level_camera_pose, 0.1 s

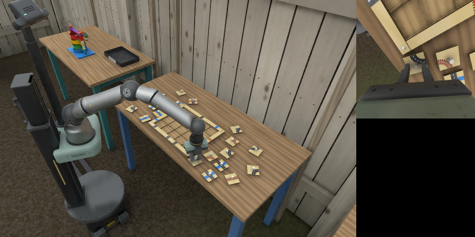R 87 1000 870, 0 100 0, 96 0 28, 31. Base. Camera 1809, 0 64 77, 100 0 0
R522750467500600500596500528031 B500500500

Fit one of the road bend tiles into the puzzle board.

hold
